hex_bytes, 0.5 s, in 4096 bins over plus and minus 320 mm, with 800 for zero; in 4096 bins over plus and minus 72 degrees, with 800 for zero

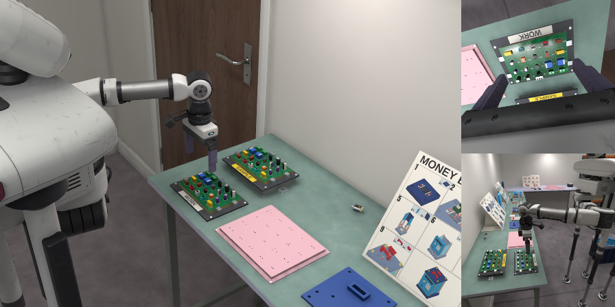R -78 823 1295, 0 100 0, -57 0 82, 110. Base. Camera 953, 0 53 85, 100 -1 0

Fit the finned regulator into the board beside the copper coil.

done
